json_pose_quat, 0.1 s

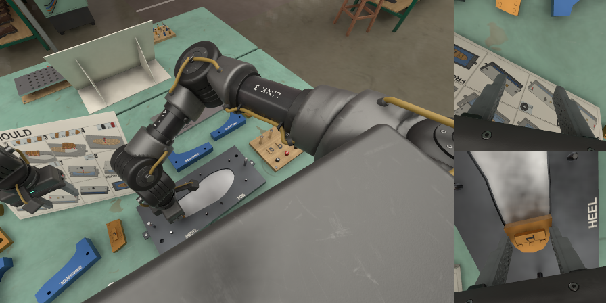R 346 21 857, 0 0 -100, -100 -10 0, 48. L 510 277 947, 0 0 -100, 1 100 0, 60. Base. Head -31 59. Camera 109 -34 1516, 44 -26 -86, -51 -86 0
{"right": {"position": [0.346, 0.021, 0.857], "rotation": [0.000, 0.741, -0.672, 0.001], "gripper": 0.048}, "left": {"position": [0.510, 0.277, 0.947], "rotation": [0.000, 0.003, 1.000, -0.001], "gripper": 0.060}, "base": [0.000, 0.000, 0.000], "head": [-0.536, 1.032]}

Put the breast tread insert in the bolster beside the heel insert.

{"right": {"position": [0.354, 0.006, 0.875], "rotation": [0.001, 0.742, -0.670, 0.001], "gripper": 0.058}}
